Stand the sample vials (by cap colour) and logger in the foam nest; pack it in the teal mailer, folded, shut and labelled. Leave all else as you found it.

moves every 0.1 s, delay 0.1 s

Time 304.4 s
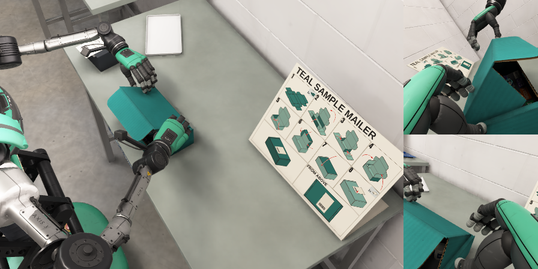C553 R474745437488584554557462573052t515513625i521580626m504580625r488581622l473583609e447686317 L451755491534582453443557558052t515487624i521420625m504420625r487419621l472417610e342733510

R463484512493500492500e500507501
R465493520494508491500e508521514
R469498527496514492500e517528527
R471499531498514493500
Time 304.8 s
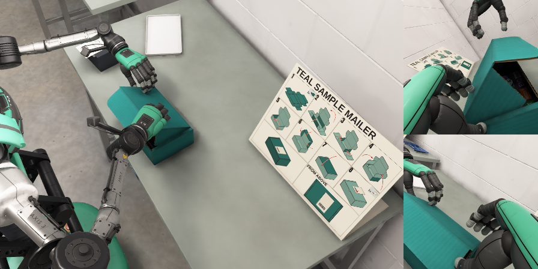C553 R460739441497589545553463577052t515513625i521580626m504580625r488581622l473583609e448687318 L451755491534582453443557558051t515487624i521420625m504420625r487419621l472417610e342733510

R472502531499512495500
R473506532499509496500
R476508530499507497500
R482509525499505498500e507521542 Li501502501
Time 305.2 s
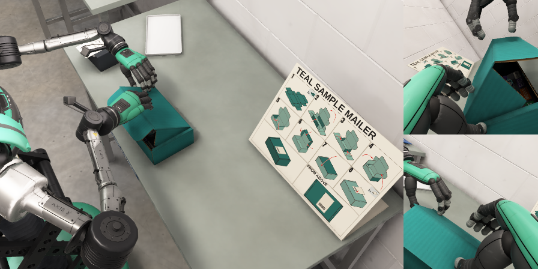C553 R449740455512590542562460567052t515513625i521580626m504580625r488581622l473583609e456700337 L451755491534582453442558558051t515487624i521420625m504420625r487419621l472417610e342732510

R490510519500503499500e504513529
R500512512
R504511505
R503505501 Li500501499
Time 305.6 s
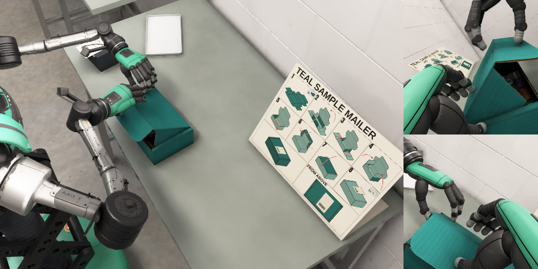C553 R445744463516590541565459564052t515513625i521580626m504580625r488581622l473583609e458707350 L451755491534581453443558558051t515487624i521420626m504420625r487419621l472417610e342733510

hold
Rt499501500
hold
hold
R501500500 Li501500500
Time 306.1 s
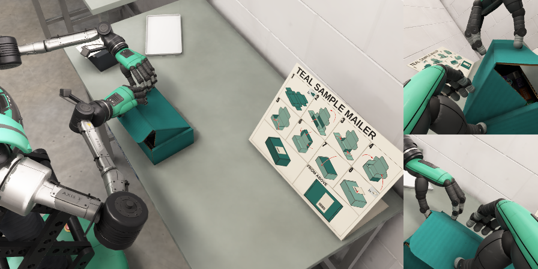C553 R446746464516590541565459564052t516513625i521580626m504580625r488581622l473583609e458707350 L451756491534582453442557558051t515487624i521421625m504420625r487419621l472417610e342733510

Rt499501500 Li500499500
R501500500
R501500500t498502499
hold
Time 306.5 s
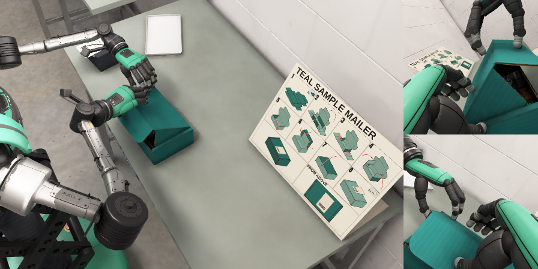C553 R446746464516590541565459564052t516513625i521580626m504580625r488581622l473583609e458707350 L451755491534582453443557558052t515487624i521420625m504420625r487419621l472417610e342733510

hold
L508493502505501504500
L516487504511503508500
L520484505514503510500
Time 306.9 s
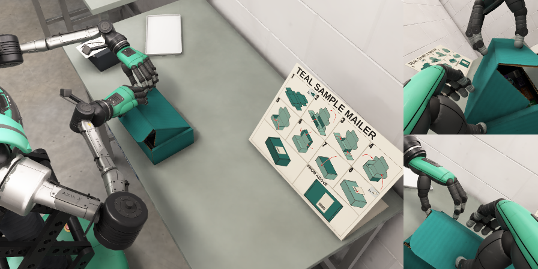C553 R446746464516590541565459564051t515514624i521580626m504580625r488581622l473583609e458707350 L453754492531585457441552562052t515487624i521420625m504420625r487419621l472417610e344732510

Rt499500501 L521487504514503511500
Rt499499501 L524494500514502510500
L527502496514502509500
Rt500499500 L529507493514502509500
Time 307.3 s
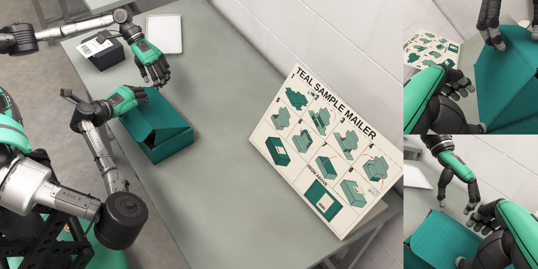C553 R446746464516590541565459564051t514514624i521580626m504580625r488581622l473583609e458707350 L462751493515596475438529573052t515487624i521420625m504420625r487419621l472417610e358723514

L531509492515502508500
L529511492514502508500
Rt500499500 L525513492512501507500
L514516494508501504500
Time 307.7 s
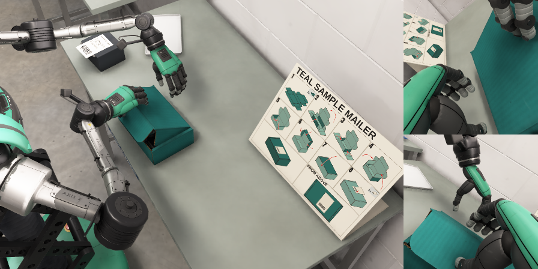C553 R446746464516590541565459564051t515514624i521580626m504580625r488581622l473583609e458707350 L474755490502600495438505579052t515487624i521420625m504420625r487419621l472417610e375716510

Rt500499500 L503520496
L497523498
L496522498
L497513498
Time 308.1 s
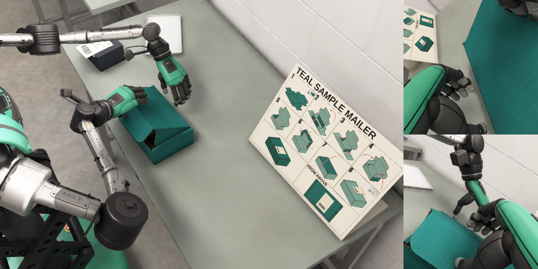C553 R446746464516590541565459564052t515513624i521580626m504580625r488581622l473583609e458707350 L476764488500600500439500579052t515487624i521420625m504420625r487419621l472417610e380716506

hold
L500500500
hold
R501501501
R504503503
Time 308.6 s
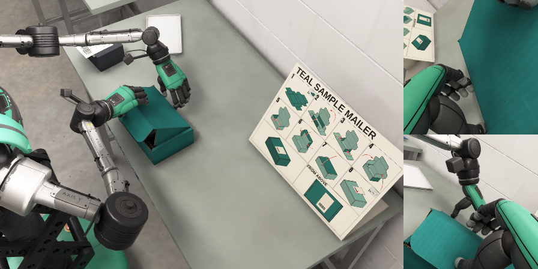C553 R446746464516590541565459564052t515513624i521580626m504580625r488581622l473583609e458707350 L475766488500600500439500579052t515487624i521420625m504420625r487419621l472417610e379718505

R508505506t500501500
R511506507
R511506508
R511505508
